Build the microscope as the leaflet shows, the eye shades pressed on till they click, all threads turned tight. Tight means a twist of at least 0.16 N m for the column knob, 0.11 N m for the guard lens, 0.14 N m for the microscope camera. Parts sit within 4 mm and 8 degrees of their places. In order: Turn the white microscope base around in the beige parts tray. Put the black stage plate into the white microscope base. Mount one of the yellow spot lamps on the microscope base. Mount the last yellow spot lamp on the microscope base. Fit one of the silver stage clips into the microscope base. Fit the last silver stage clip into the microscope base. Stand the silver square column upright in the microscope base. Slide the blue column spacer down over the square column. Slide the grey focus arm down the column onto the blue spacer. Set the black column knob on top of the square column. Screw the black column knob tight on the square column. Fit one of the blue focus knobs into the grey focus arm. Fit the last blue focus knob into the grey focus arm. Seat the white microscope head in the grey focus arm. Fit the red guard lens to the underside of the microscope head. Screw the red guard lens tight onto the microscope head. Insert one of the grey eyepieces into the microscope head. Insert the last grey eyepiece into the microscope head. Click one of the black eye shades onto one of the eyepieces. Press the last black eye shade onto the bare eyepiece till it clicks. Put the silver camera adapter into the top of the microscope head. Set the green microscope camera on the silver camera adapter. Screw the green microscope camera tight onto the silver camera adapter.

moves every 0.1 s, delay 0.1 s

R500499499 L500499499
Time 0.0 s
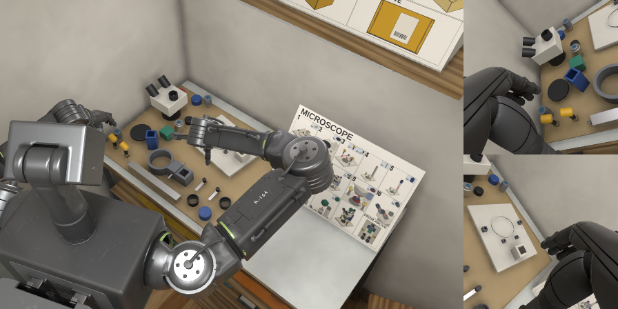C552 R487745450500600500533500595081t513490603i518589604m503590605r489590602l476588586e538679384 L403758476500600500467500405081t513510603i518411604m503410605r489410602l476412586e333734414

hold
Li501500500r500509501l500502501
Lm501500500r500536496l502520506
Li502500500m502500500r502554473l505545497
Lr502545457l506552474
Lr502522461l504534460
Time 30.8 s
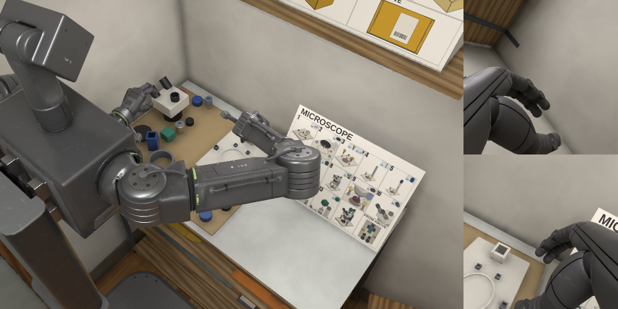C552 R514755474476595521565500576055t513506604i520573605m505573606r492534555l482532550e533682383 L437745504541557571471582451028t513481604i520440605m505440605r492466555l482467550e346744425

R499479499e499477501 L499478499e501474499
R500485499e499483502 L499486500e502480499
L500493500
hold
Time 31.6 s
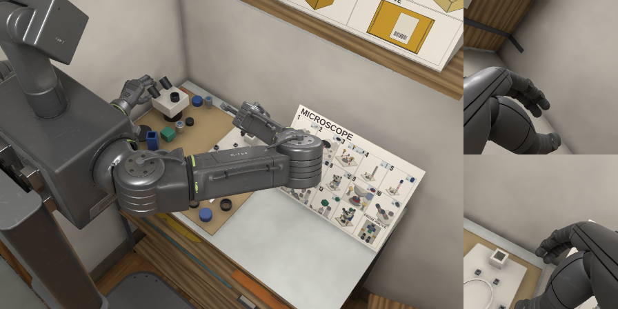C552 R514749474476595521565500576055t513506604i520573605m505573606r492534555l482532550e532674384 L437738504541557571471582451028t513481604i520440605m505440605r492466555l482467550e346734425

B500499498
B500497489
B499493475
B498488460
B497483447
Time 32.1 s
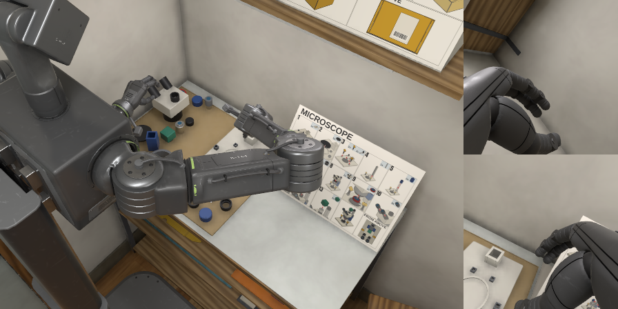C552 R517749471477595521568500574055t513506604i520573605m505573606r492534555l482532550e533674379 L441739503543557570470582452028t513481604i520440605m505440605r492466555l482467550e348734425

B496480436
B496479428
B496478424
B496477424
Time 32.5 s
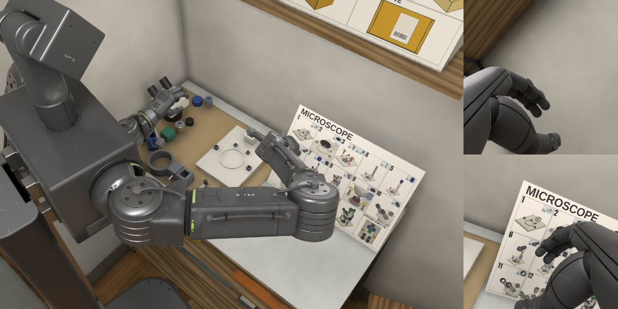C552 R536749443481595525580500561055t513506604i520573605m505573606r492534555l482532550e535674351 L467738488555557561462582458028t513481604i520440605m505440605r492466555l482467550e361734429

B496478427
B496480432
B496482441
B497485452
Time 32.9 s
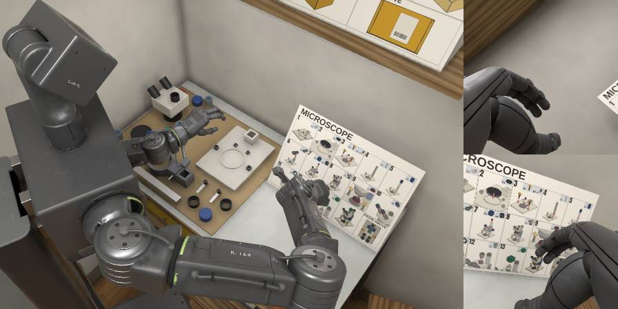C552 R551749408487595529590500543055t513506604i520573605m505573606r492534555l482532550e530674317 L493738466566557548454582467028t513481604i520440605m505440605r492466555l482467550e377734430

B499490466
B500495481
hold
hold
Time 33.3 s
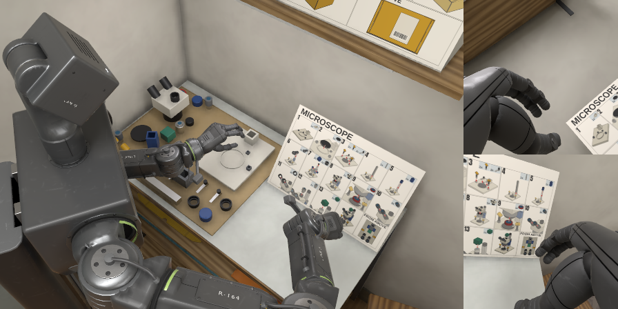C552 R555748388490595530594500533055t513506604i520573605m505573606r492534555l482532550e526674301 L504738452571557541450582472028t513481604i520440605m505440605r492466555l482467550e385734430

hold
hold
hold
hold
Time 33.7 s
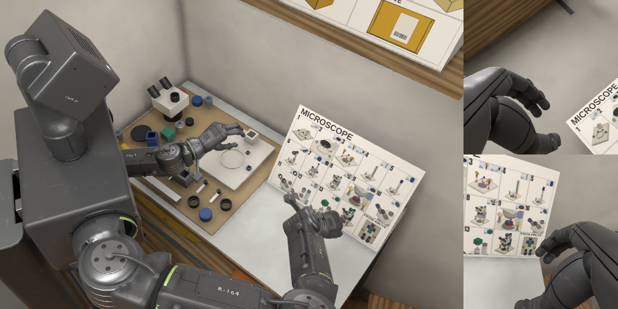C552 R555749389490595529594500533055t513506604i520573605m505573606r492534555l482532550e526674301 L504738454571557541450582472028t513481604i520440605m505440605r492466555l482467550e385734430

hold
hold
hold
L491508507496494507500t500506500i500494500m500494500
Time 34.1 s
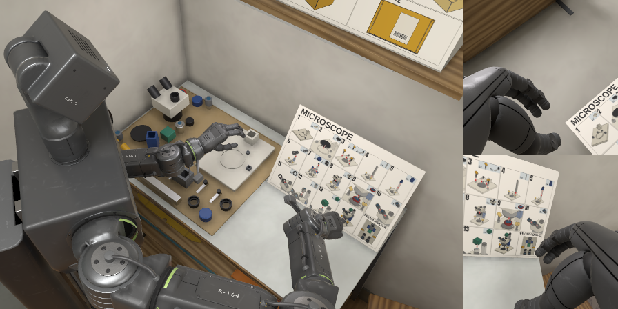C552 R555749389490595530594500533055t513506604i520573605m505573606r492534555l482532550e526674301 L504738453571557541450582472028t513481604i520440605m505440605r492466555l482467550e385734430

L482517515492489514500t500512500i500489500m500488500
L470527526487483521500t500517500i500484500m500484500e494496509
L462531535485481524500t500518500i500482500m500482500e492494515
L455532542484480524500t500518499i500485500m500482500e490492518
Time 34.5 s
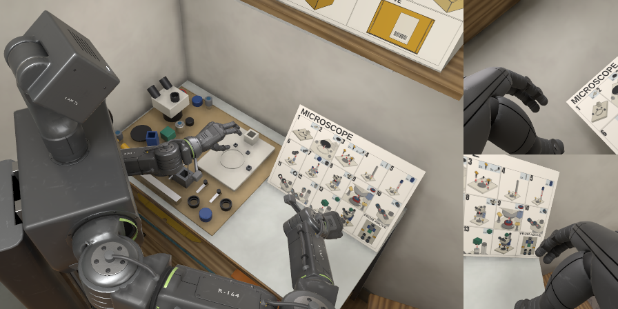C552 R555749389490595530594500533055t513506604i520573605m505573606r492534555l482532550e526674301 L499743458559568543444573461048t513491605i520430605m505430605r492466555l482467550e384733430

L452531545484481522500t500514499i500489500m500486500e489490519
L449529547485482520500i500493499e486487519
L448528548486483517500i500496499e485486520
L447527548487484515500e484484520
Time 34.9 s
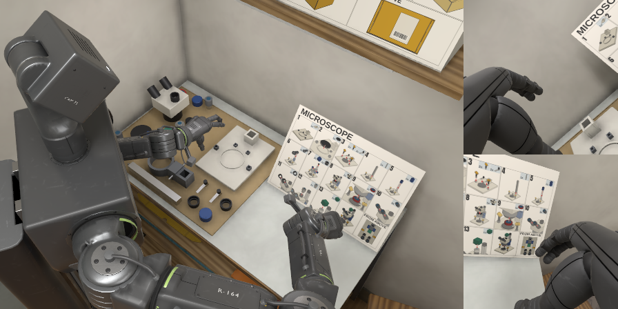C552 R555749389490595530594500533055t513506604i520573605m505573606r492534555l482532550e526674301 L482755473529588538439547436081t512510604i520413605m505411606r492466555l482467550e379730437

L447527548487485513500e484483521
L446527548488486511500e484481520
L446528547488487510500e484480519
L446530546489488508500e485480518
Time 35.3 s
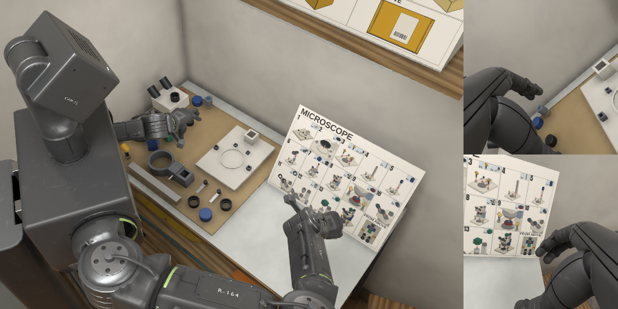C552 R555749389490595530594500533055t513506604i520573605m505573606r492534555l482532550e526674301 L464766489508596526446526420081t512510603i520414605m505411606r492466555l482467550e373724444

L446531545489490507500
L446533544490491505500
L446535542491493504500
L446537540492495502500
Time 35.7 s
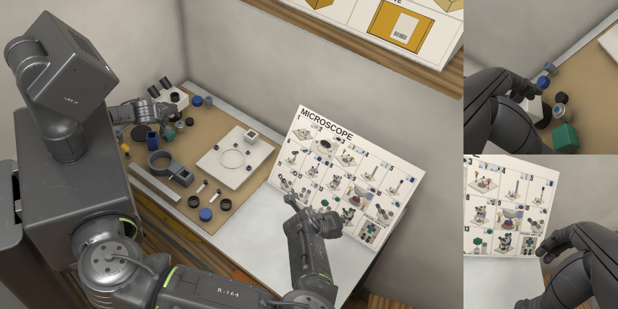C552 R555749389490595530594500533055t513506604i520573605m505573606r492534555l482532550e526674301 L445777504497599513455510411081t512510603i520414605m505411606r492466555l482467550e368716450

L447539538493497500500
L449541535494499498500e500486520
L452541531495500497500e505488521
L460535524497501496500e507492519
